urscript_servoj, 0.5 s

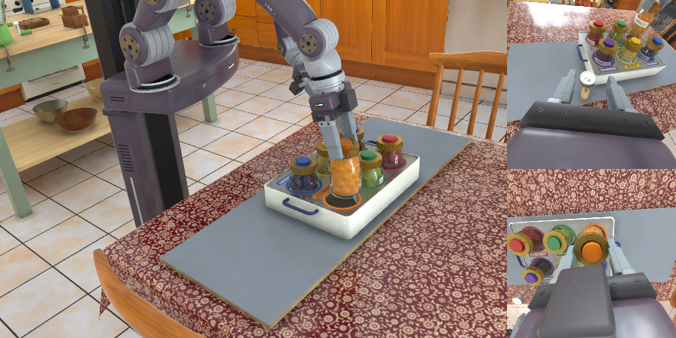R joints 12 37 18 76 -1 36 1, 576 -304 194, 23 -6 -97, -22 -98 0, 58. L joints -1 -2 83 89 -44 -56 -173, 448 55 158, 67 -58 -45, -65 -76 0, 56. Torso joints 711. Base. Camera 796 -1200 660, -38 79 -48, 92 38 -10
servoj([0.2179, 0.6487, 0.3117, 1.3195, -0.0091, 0.6224, 0.0107]) # right
rq_move(97) # right
servoj([-0.0118, -0.0342, 1.4572, 1.5521, -0.7674, -0.9797, -3.0119]) # left
rq_move(103) # left
set_torso([0.711])
set_base([0.000, 0.000, 0.0000])

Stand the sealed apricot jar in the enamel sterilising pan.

servoj([0.2236, 0.7073, 0.3549, 1.3156, -0.0081, 0.5232, 0.0048]) # right
rq_move(127) # right
servoj([-0.0109, -0.0333, 1.4572, 1.5513, -0.7685, -0.9801, -3.0117]) # left
set_base([0.000, 0.000, -0.0002])
